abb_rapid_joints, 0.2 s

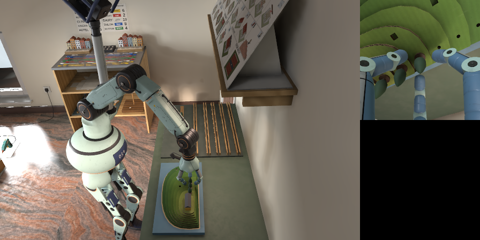R joints 15 44 88 2 45 -62, 545 -148 920, 0 1 -100, 70 71 1, 42, tips 0 -29 146, 25 14 146, -26 15 147. Torso joints 320. Base. Camera 821 -1022 1909, -27 77 -57, 95 29 -6
MoveAbsJ [15.3,43.8,87.7,2.3,44.6,-62.5], vmax, fine, tool0;
g_MoveTo 42.1;
Set_thumb [0.0,-28.7,146.2];
Set_index [24.8,14.1,146.5];
Set_middle [-26.1,14.7,146.6];
Set_torso [319.6];
Set_base [0.0,0.0,0.0];

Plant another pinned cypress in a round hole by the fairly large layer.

MoveAbsJ [14.8,41.1,88.4,2.2,46.8,-61.8], vmax, fine, tool0;
g_MoveTo 38.6;
Set_thumb [0.0,-28.0,147.0];
Set_index [23.4,13.1,146.6];
Set_middle [-23.1,13.7,146.7];
Set_base [0.0,-0.1,0.0];
